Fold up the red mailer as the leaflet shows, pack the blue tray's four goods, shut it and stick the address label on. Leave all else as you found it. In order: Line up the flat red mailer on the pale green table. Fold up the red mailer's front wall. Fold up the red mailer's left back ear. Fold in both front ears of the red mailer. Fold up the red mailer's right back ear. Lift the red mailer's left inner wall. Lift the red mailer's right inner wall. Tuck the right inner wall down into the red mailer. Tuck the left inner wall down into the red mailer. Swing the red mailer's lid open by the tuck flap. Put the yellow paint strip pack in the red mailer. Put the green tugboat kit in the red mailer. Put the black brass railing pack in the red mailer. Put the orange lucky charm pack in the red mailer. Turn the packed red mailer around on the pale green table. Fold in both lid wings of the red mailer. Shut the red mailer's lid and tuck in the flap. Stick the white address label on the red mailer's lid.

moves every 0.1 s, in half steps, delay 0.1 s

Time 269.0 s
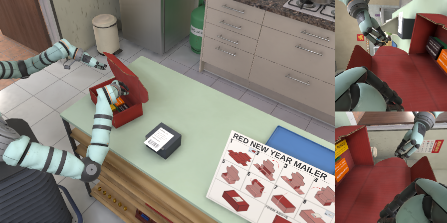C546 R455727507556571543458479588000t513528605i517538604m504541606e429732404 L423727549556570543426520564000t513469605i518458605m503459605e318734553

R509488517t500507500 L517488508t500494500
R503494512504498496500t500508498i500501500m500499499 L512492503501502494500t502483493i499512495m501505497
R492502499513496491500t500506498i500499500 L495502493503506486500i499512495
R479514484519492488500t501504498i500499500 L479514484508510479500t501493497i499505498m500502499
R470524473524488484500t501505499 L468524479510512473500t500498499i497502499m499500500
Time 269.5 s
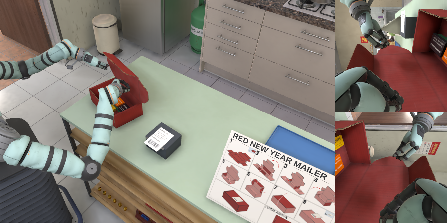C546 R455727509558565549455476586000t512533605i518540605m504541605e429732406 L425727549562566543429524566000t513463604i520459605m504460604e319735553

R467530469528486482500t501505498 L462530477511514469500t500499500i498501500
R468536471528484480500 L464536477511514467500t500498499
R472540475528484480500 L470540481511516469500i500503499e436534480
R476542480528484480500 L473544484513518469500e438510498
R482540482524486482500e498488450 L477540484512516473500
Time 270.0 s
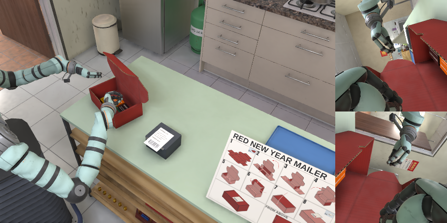C546 R446737503558537573437464569000t512533604i518541605m504541605e418744387 L416737543585537537451535579000t512465604i518459605m503460604e298747547

R487532485517490485500e501488468 L481530488508510479500
R493520489511494491500e499494484 L488520497505504486500
Re500500496 L494506501e495486514
R498498498500500498500 Le502498502
hold
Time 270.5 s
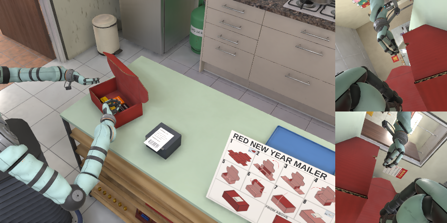C546 R445742501557526578431463562000t512533604i518541605m504541605e418742382 L413742542590526534458537583000t512465604i518459605m503460604e292742552

R498494500
hold
R498494498t501502500i500501500m500502501 L496496500t500500499i500498501m500497501
R501492494t500490501i501513502m499512502 L494492503t500512501i501486502m500486502
R505486488t500477501i501528502m499526501 L489486507t500525501i502473502m499474502
R508482483t500474500i500532501m500528500 L485482511t500528500i500474500m501475500
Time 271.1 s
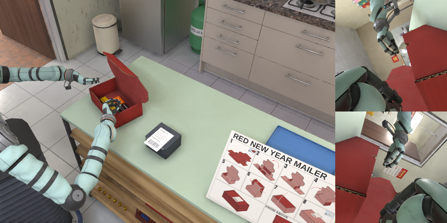C546 R445742500557526578431464563000t512531605i518542606m504544606e418741381 L413742542590526534458536583000t512468604i518455606m503455605e291742553

R508480481i499522498 L483480513i499480498
R508480479i500514497m500510499 L483478513t500510499m501490499
R512480481498498500500i500507497 L487478515502502502500t500503500
R515480487494496499500i500502498 L491478515503504506500i499499500
R518478498486492497500 L501476516505508512500t501500500
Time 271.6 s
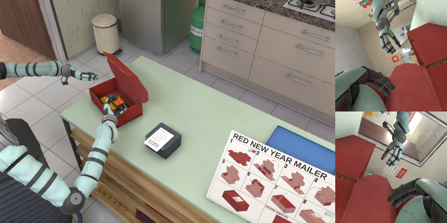C546 R448737495556527578431464562054t512506605i518574606m503573606e419739377 L409737547590527534458536583055t512495604i518427606m504428605e288737556

R524474506474484496500 L510476521510514523500
R527472510468480495500 L518474524513520529500
R529474513466480495500 L522472524513520531500
R527472514466480495500 L522470522513520531500
R527470514466480493500 L520470522515520531500
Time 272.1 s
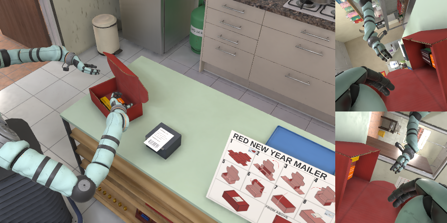C546 R455732497546543577421481558055t512505605i518573605m503573605e431723382 L413732552587543525465519592055t513495604i517427606m504427605e295723565

R527470514464480493500 L520472522513520533500
R527470514464480495500 L520472522513520533500
R529472517466480495500 L522470522515520531500
R527472516466480495500 L522470522515520531500
R527472516464480493500 L522472522515518531500
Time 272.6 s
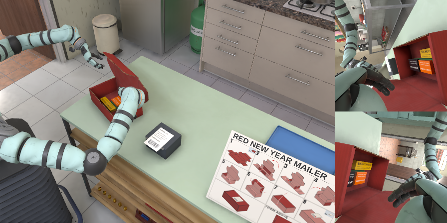C546 R463726501535565568410502544055t512505605i518573605m503573605e440707398 L419725559575565516481497598055t513495604i517427606m504427605e312706568

R527472516464480493500 L520472522515518531500
R525476516468482493500 L520476520513518531500
R523484516472484494500 L522484518512516527500
R518498518478490496500 L523500512510510519500
R512518519488496497500 L522520506
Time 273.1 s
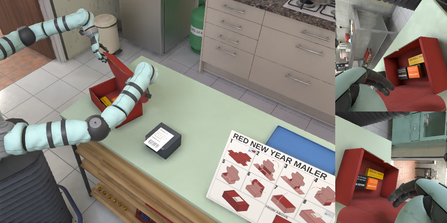C546 R471720506527582550404518522055t512505605i518573605m503573605e438690426 L426720565555582513503482598055t513495604i517427606m504427605e338690559

R507528517 L518528504504500502500
R503524514 L512522503502500500500
R501514508 L506512499
L500504498
hold
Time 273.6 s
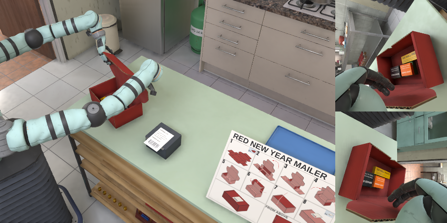C546 R474726510527584548404519520055t512505605i518573605m503573605e435690434 L430726567553583514505481598055t513495604i517427606m504427605e344691555

hold
hold
hold
L496498496
R494498495
hold
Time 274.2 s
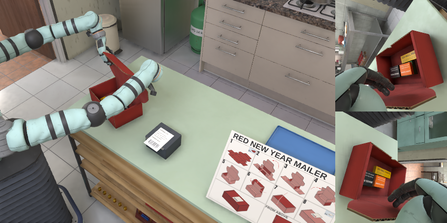C546 R474726510527584548404519521055t512505605i518573605m503573605e435690434 L430726567553583514505480598055t513495604i517427606m504427605e344691555

hold
R494496497
hold
R494496495502502502500 L494496495498496498500
R491496493506510505500 L491496491494490495500
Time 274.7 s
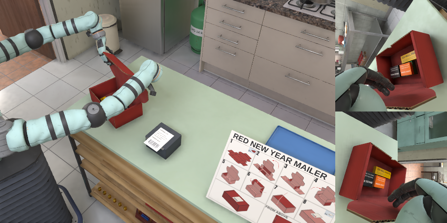C546 R473726510527584548404519521055t512505605i518573605m503573605e436691433 L430726566553583514504480598055t513495604i517427606m504427605e344691555

R485494493509518507500 L489494487491484493500
R479494490513524509500 L485494483487476489500
R477494488517528512500t500504500i500494501m500495500e516522431 L483494482483472486500t500494501i500503500m500505500
R479494488519530512500t500499500 L485494485483470486500t500494501
R483494488519530512500i500495500m500495500 L487496487485470485500t500499500m500505500e450518524
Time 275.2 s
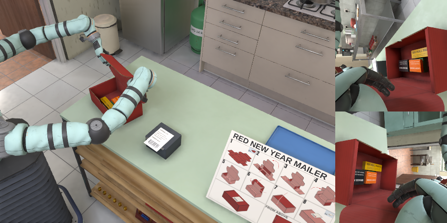C546 R469726508531580551410509542051t512506605i518570606m503571606e440695419 L427725563557580517482492598051t513493605i517428606m504430606e332696562

R487496491519530510500i500495500m500495500 L487496489487470483500i500503500m500505500
R489498491519530508500i500494500m500495500 L489498491487470483500i500503500m500505500
R489498491519530508500i500494500m500494500 L489498493487470485500t501501500i500504500m500506500
R489500491517528508500i500494500m500494500 L489500493489472485500i500505499m499506499
R491500491514524505500i500493500m500494500 L489500491491476487500i500505499m499506499
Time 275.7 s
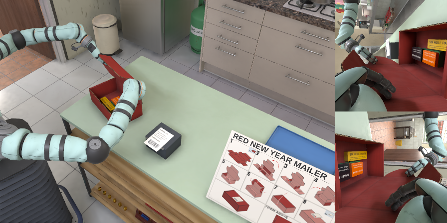C546 R466725506541574554426492566046t510504605i517561606m504565606e441701403 L425725561562574526455507589046t511493604i517433606m504435606e318700568

R491502493510522505500i500494500m500494500 L491502491493478491500i500505500m499506500
R489502493510520505500i500493500m500498499 L491504493495480493500i500504500m500501500
R491502493508520503500i500493500 L491504493495482493500i500504500
R491504493508518503500i500493500 L493504493495482493500i500505500
R491504493506518503500i500493499m499498499 L493504493497482494500
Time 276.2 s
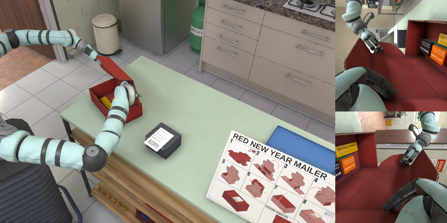C546 R464726504548571552440484579040t510505605i517551606m504564606e441701395 L422725559562571533440517578043t510493604i517440605m504436606e310701570

R491504493504516502500i500493499m499499499 L493504491498484496500i500504500m499502499
R490502495502512500500t503501500 L493504491500488500500i500505500
R488502497498508500500t503517499i499491496m500493498e500492502 L493504491502492504500m499501499
R486502499494506499500t505534494i499482490m500487497 L495502490504492504500i500505500m500501500
R486500499494506497500t506545485i498476485m500482495 L495502488504492504500i500505500
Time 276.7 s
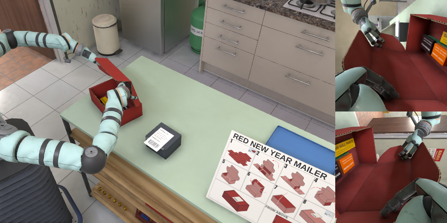C546 R461727503553571547449482584026t511512604i517539603m504562605e440699392 L421727557559570540432517571039t510493604i517447605m503436605e308701570

R484500501496506498500t505535487 L495502484502494504500i500505500
R482498504498506500500t505527487i496475483m500487496 L498498482500496502500i500505500
R479496506502506502500t505525488i496476484m500489497 L500498478498496498500i500505500
R479496506t505520492i497482489m500494500 L502498478498496498500i500505500
R479494508504504502500t506522491m501497500 L502496480496496498500t502491500i500505498m500503499
